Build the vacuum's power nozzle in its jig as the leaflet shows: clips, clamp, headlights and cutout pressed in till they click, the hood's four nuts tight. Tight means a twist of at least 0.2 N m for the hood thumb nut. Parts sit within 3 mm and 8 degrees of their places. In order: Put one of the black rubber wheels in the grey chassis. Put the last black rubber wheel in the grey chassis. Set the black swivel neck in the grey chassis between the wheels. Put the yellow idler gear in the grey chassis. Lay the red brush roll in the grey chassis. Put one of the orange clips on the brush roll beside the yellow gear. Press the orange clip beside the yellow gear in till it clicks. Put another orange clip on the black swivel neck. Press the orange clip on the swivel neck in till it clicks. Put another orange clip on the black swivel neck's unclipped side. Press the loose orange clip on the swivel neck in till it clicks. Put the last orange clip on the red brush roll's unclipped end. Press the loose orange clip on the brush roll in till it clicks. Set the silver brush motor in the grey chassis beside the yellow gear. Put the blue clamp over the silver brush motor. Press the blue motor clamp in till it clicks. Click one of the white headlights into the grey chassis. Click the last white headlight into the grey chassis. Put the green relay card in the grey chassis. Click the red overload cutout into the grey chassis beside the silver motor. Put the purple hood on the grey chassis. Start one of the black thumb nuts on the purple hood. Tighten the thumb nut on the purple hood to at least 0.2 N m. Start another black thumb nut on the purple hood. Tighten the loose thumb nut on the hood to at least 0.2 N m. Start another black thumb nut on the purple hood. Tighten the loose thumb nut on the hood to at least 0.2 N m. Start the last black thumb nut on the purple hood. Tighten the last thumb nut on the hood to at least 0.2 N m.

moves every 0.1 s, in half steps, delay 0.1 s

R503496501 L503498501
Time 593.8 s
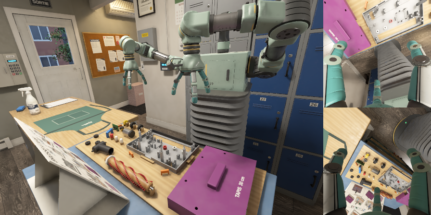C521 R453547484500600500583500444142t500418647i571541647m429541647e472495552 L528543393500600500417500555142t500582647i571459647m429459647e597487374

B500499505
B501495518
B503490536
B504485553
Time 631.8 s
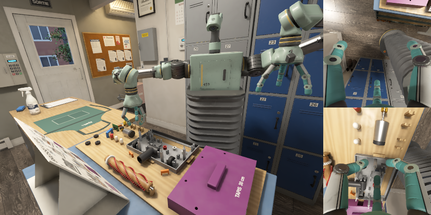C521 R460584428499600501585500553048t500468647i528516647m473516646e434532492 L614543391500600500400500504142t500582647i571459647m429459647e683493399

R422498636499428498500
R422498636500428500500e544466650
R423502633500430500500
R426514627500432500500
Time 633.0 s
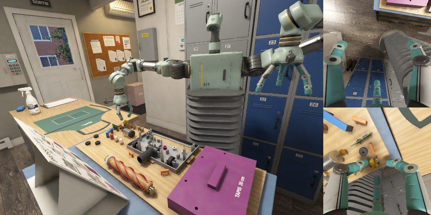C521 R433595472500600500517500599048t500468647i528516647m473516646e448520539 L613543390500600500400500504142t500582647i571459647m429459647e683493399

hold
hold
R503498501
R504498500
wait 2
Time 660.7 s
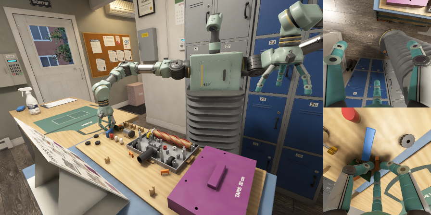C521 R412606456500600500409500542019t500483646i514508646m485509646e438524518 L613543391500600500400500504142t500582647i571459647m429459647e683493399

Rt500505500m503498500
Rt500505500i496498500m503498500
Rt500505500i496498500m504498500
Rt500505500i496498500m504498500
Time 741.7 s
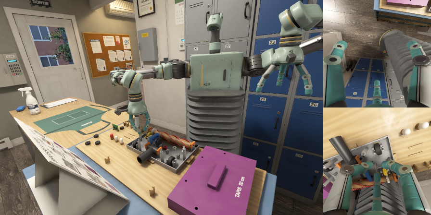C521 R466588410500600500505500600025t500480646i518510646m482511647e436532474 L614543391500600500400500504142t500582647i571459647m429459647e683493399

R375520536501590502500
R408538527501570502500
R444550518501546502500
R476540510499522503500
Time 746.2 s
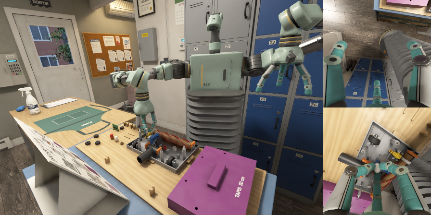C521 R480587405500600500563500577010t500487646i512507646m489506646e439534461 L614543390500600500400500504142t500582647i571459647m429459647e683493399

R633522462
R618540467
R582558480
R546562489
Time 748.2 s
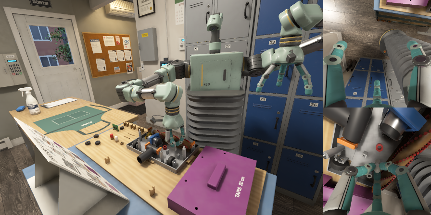C521 R508602396501600500563500577010t500487646i512507646m489506646e452547439 L614543391500600500400500504142t500582647i571459647m429459647e683493399

R501516502i484490490
R501516502
R499518503
R499520503
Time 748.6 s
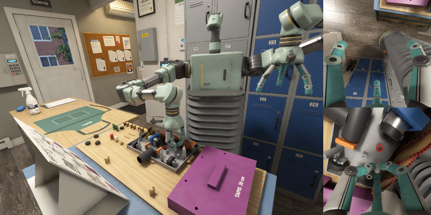C521 R509603396500600500563500577010t500487646i512507645m489506646e453547439 L614543391500600500400500504142t500582647i571459647m429459647e683493399

hold
hold
R501506502t500509496i488493494m512494494
R501498502500500500500t500503498i496497498m504498498
R501496502t500499500i501500500m499500500
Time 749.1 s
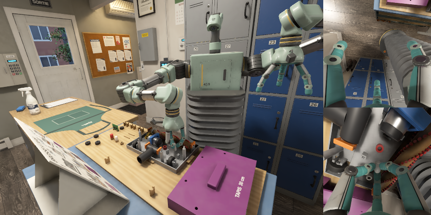C521 R509604396500600500563500577010t500487646i512507646m489507646e453548439 L614543391500600500400500504142t500582647i571459647m429459647e683493399

R499494503t500498500i501501500m498501500
R499488503t500497500i502501500m498501500
R500480504
R502476504
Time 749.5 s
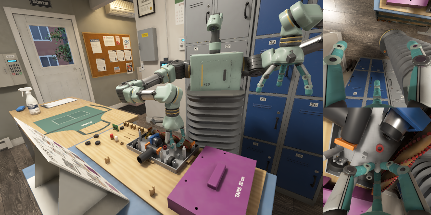C521 R508603396501600500563500577016t500485646i514508646m487508646e452548439 L614543390500600500400500504142t500582647i571459647m429459647e683493399

R501478502
Rt500499500m498501500
R501492502t500498500i501501500
Rt500498501m497501501
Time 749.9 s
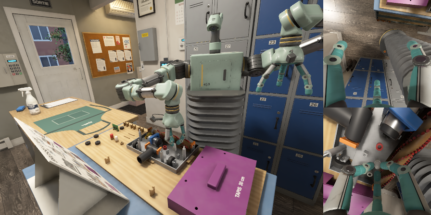C521 R508600396501600500563500577018t500483646i515508646m486509646e452546439 L614543391500600500400500504142t500582647i571459647m429459647e683493399

hold
hold
R493468504
R480442510t500498500i502501501m498501500
R443428521
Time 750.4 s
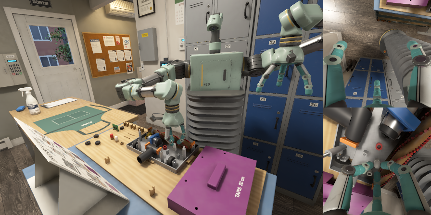C521 R508598396501600500563500577021t500481647i516509646m484509647e452545439 L614543390500600500400500504142t500582647i571459647m429459647e683493399

R408440536m499501500
R376462547
R360480555
R354492556
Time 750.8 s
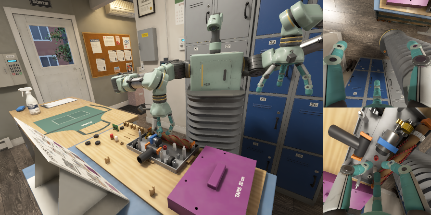C521 R493588402501600499563500577025t500480647i517510647m482510647e445538449 L614543390500600500400500504142t500582647i571459647m429459647e683493399

R352496557
R354498556
R354498556
R355498555
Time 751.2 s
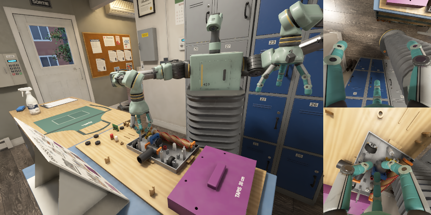C521 R468588411501600499563500577025t500479647i517510647m482510647e436534471 L614543391500600500400500504142t500582647i571459647m429459647e683493399

R355500555
R359506553
R371518550
R403536538
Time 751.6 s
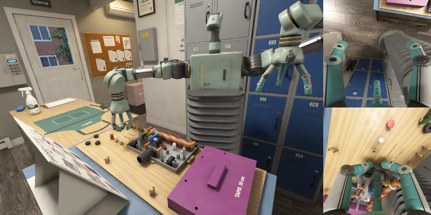C521 R443589420501600500563499577025t500479647i517510647m482510647e434532489 L614543391500600500400500504142t500582647i571459647m429459647e683493399

R441548524
R475540512
hold
hold
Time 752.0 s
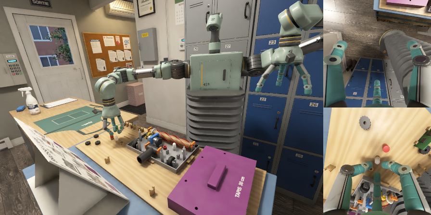C521 R433596424501600500563499577025t500479647i517510647m482510647e434533494 L613543391500600500400500504142t500582647i571459647m429459647e683493399

hold
hold
hold
R501512502501500502500
R501524502
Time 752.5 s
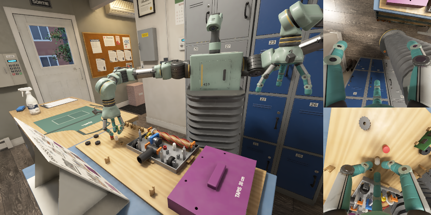C521 R432596424501600500563500577025t500479647i517510647m482510647e434533495 L614543391500600500400500504142t500582647i571459647m429459647e683493399

R501536502
R503534501
R503528501
R504518503
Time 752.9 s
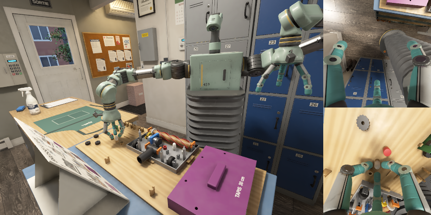C521 R432602424500600500563500577025t500479647i517510647m482510647e434534494 L613543391500600500400500504142t500582647i571459647m429459647e683493399

hold
R504502503
hold
Rt500504500i496498500m504498500
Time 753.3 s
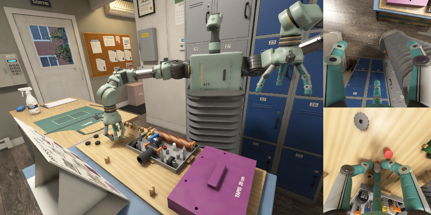C521 R432604424500600500563500577025t500479647i517510647m482510647e434534494 L613543391500600500400500504142t500582647i571459647m429459647e683493399

Rt500505500i495497500m504497500
Rt500505500m505497500
Rt500505500i495497500m505497500
Rt500505500i495497500m505497500
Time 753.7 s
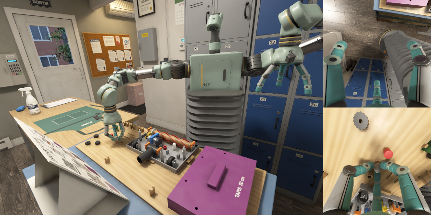C521 R432605424500600500563500577016t500484647i514508647m486508647e434535494 L613543391500600500400500504142t500582647i571459647m429459647e683493399

R501496502t500501500i498499499m501499499
Rt500505497i492495495m508496495
Rt500510494i486492490m514492491
Rt500514492i482489488m518490488
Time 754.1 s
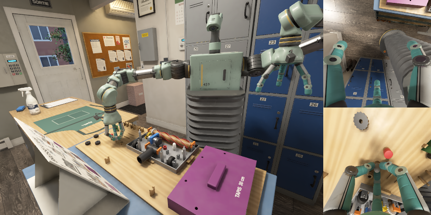C521 R432604424500600500563500577013t500485647i512507647m487507647e434534494 L614543391500600500400500504142t500582647i571459647m429459647e683493399

Ri483490489m517490489
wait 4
R503496501
hold
hold
R504490500
R504478500
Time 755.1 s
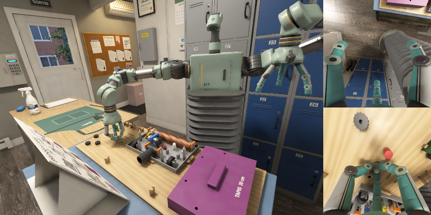C521 R432604424500600500563500577010t500487646i511506646m488507646e434534494 L613543391500600500400500504142t500582647i571459647m429459647e683493399

R506452499
R514426497
R546412484
R583416469
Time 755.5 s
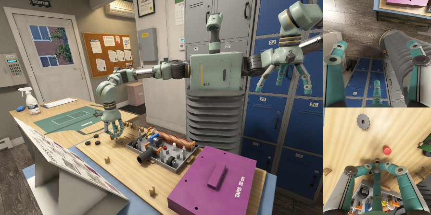C521 R433599424500600500563500577010t500487646i511506646m488507646e434533494 L613543391500600500400500504142t500582647i571459647m429459647e683493399

R619438453
R639462443e504496407
R648482439e509502395
R653492439e515508386
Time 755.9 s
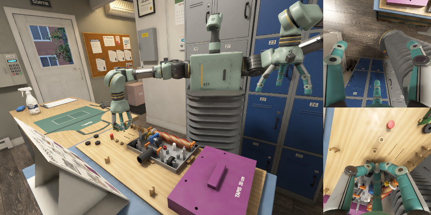C521 R449587417500600500563500577010t500487646i511506646m488507646e434532486 L614543391500600500400500504142t500582647i571459647m429459647e683493399

R654496441
R654496441i483491490
R652498442
R651498440
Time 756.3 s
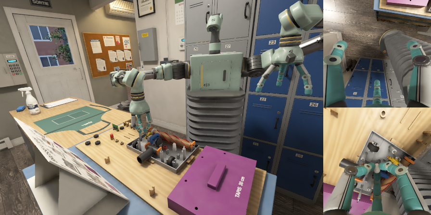C521 R475587406499600500563500577010t500487646i511506646m488507646e438534466 L614543391500600500400500504142t500582647i571459647m429459647e683493399

R651500440501500497500
R651504440
R644518443
R628538451
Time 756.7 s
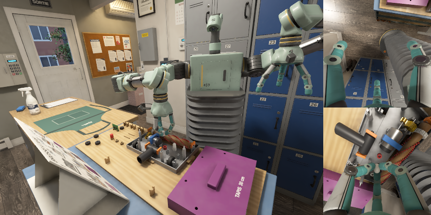C521 R500587396500600501563499577010t500487646i511506646m488507646e448536442 L614543390500600500400500504142t500582647i571459647m429459647e683493399

R591558467
R551566482
R518550496
R504526500
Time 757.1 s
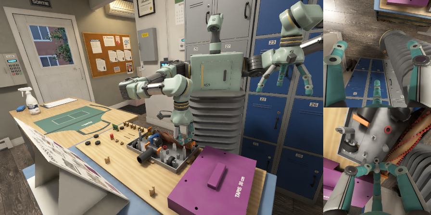C521 R518595389500600501563499577010t500487646i511506646m488507646e460543428 L614543390500600500400500504142t500582647i571459647m429459647e683493399

hold
hold
hold
hold
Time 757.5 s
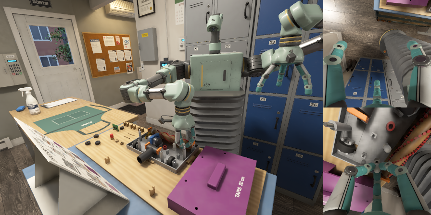C521 R518599388501600501563499577010t500487646i511506646m488507646e461545428 L614543391500600500400500504142t500582647i571459647m429459647e683493399

hold
R496498502
hold
R496498502
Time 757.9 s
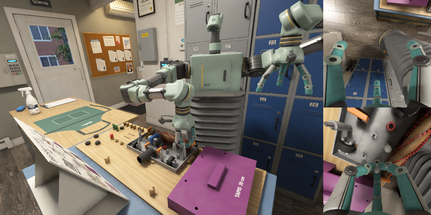C521 R518599388501600501563499577010t500487646i511506646m488507646e461545428 L614543390500600500400500504142t500582647i571459647m429459647e683493399

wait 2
R499498503
R497500504497500499500
R498504505
R500508504496500497500
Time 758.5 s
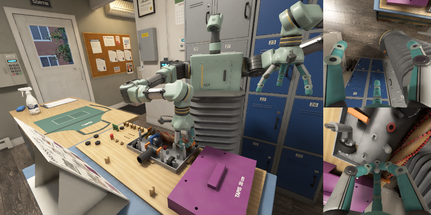C521 R518599388501600500563499577010t500487646i511506646m488507646e460545429 L614543390500600500400500504142t500582647i571459647m429459647e683493399

R499510503
R499510503
R499510503
R501510502
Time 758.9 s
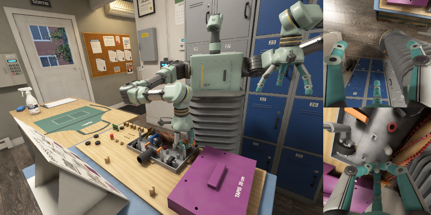C521 R518601389502600499563500578010t500487646i511506646m488507646e460547430 L614543391500600500400500504142t500582647i571459647m429459647e683493399

R499510503
R499512503
R499514503
R499516503
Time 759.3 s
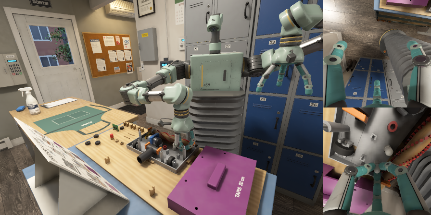C521 R518602389502600499563500578010t500487646i511506646m488507646e460548430 L614543391500600500400500504142t500582647i571459647m429459647e683493399

R499518503
R499520503i482492490m516490491
R499520503
hold
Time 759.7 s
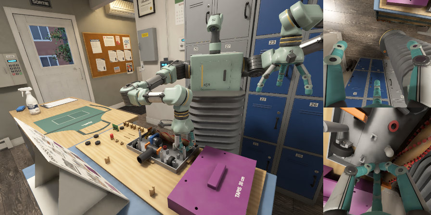C521 R518604388502600499563500577010t500487645i511507646m488506646e460549430 L614543391500600500400500504142t500582647i571459647m429459647e683493399

hold
R499506503501500502500t500509496i487493493m512493494
R499500503t500503499i495497498m504497498
R499496503t500499500i501500500m499500500
R499494503t500498500i502501500m498501500
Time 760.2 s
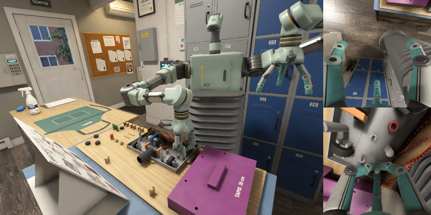C521 R518604388502600499563500577011t500487646i511507646m488507646e460549430 L614543391500600500400500504142t500582647i571459647m429459647e683493399

R499488503t500497500i503501500m498501500
R499482503
R500478504i501501500
R500478504
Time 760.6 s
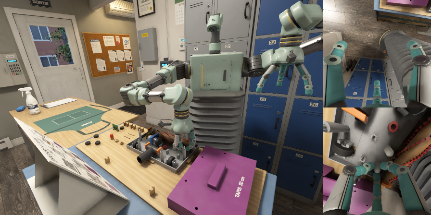C521 R518602388501600499563500577017t500484646i514508646m485508647e460548430 L614543390500600500400500504142t500582647i571459647m429459647e683493399

Ri501501500m499501500
Rt500499500i502501500
Rt500498500
Rt500498501m499501500
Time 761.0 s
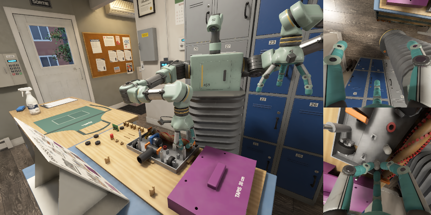C521 R518600389501600499563500577019t500483646i515509646m484509647e460546430 L614543391500600500400500504142t500582647i571459647m429459647e683493399

Ri501500500
R499492503
R495468504500502500500
R486440511500506500500t500501500i499499500m501499500
R458426532497516499500i500499500m501500500
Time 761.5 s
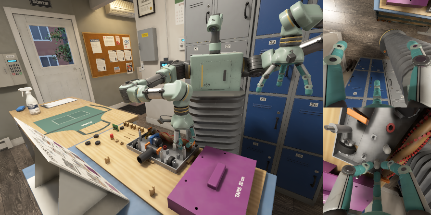C521 R517598389501600499564500577022t500481647i516510646m484509647e459546430 L614543390500600500400500504142t500582647i571459647m429459647e683493399

R425432556496526500500
R396454579495534498500
R381474589495538498500
R375490594496538500500
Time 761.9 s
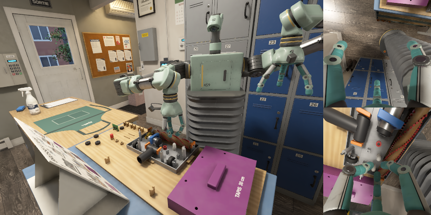C521 R505587398502600496574501567020t500482647i516509646m484509647e451539439 L614543390500600500400500504142t500582647i571459647m429459647e683493399

R374496593496538500500
R374498593496538502500
R376498592496538500500
R375498594496540502500
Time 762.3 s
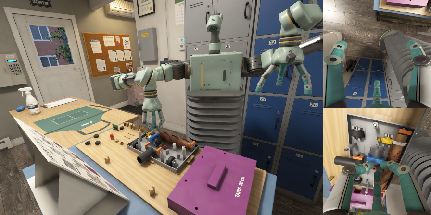C521 R483587413501600493587503548020t500482647i516509646m484509647e438538466 L614543391500600500400500504142t500582647i571459647m429459647e683493399

R375498594496540502500
R375496594496540502500
R376498592495538503500
R376496592495538503500
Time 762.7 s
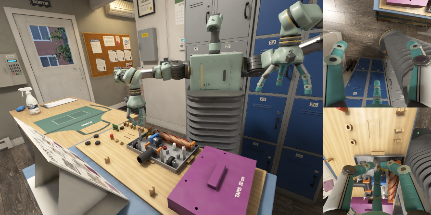C521 R462587428498600491596504527020t500482647i516509646m484509647e434533495 L614543391500600500400500504142t500582647i571459647m429459647e683493399

R376498592495538503500
R376496592495538504500
R377498591495538504500
R383504588497538504500
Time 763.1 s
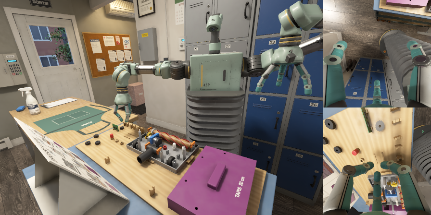C521 R440587444495599488600506505020t500482647i516509646m484509647e438525519 L614543391500600500400500504142t500582647i571459647m429459647e683493399

R393516581497536504500
R420532564497528504500
R449544541497518504500
R477536520
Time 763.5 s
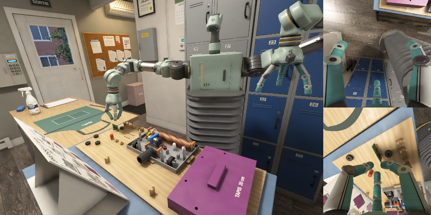C521 R423591456491599488599507485020t500482647i516509646m484509647e443520531 L613543391500600500400500504142t500582647i571459647m429459647e683493399

hold
hold
hold
hold
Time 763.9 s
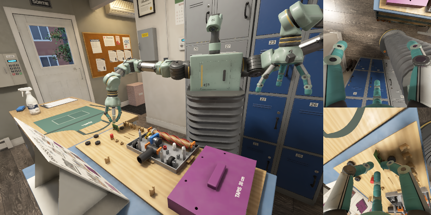C521 R421595458490599488598508483020t500482647i516509646m484509647e444520532 L613543391500600500400500504142t500582647i571459647m429459647e683493399

hold
hold
R504496500
hold
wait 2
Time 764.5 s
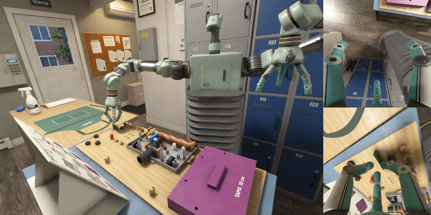C521 R421594458490599488598508483020t500482647i516509646m484509647e444520532 L613543391500600500400500504142t500582647i571459647m429459647e683493399

hold
R503512501
R503524501
R503536501
R503536501
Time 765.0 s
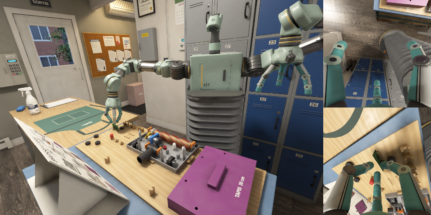C521 R421597458490599488598508483020t500482647i516509646m484509647e444520531 L614543391500600500400500504142t500582647i571459647m429459647e683493399

R503528501
R503518501
R501508502
hold
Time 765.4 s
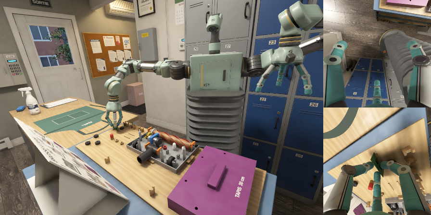C521 R421602457490599488598508483020t500482647i516509646m484509647e443521530 L613543391500600500400500504142t500582647i571459647m429459647e683493399

hold
Rt500504500i496499500m503498500
R503496501t500505500i496498500m504497500
Rt500505500i496498500
Rt500505500i496497500m504497500
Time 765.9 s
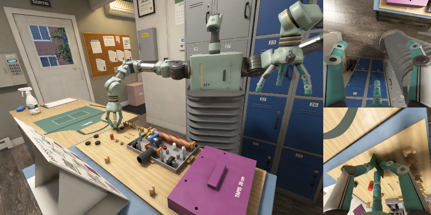C521 R421603457490599488598508483015t500485647i514508647m486508647e443521530 L613543391500600500400500504142t500582647i571459647m429459647e683493399

Rt500505500i496498500m504498500
Rt500505500i496498500m505498500
Rt500505500i495498500m505497500
Rt500501500i499500500m505497500
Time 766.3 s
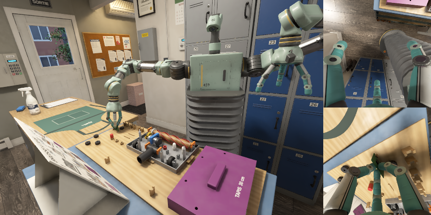C521 R421602457490599488598508483005t500491647i510506647m491505647e443521530 L613543391500600500400500504142t500582647i571459647m429459647e683493399

Rt500501499i498499499m503498499
Rt500505497i493496496m506497496
Rt500510495i488493493m510495493
Rt500512493i485491490m514493490
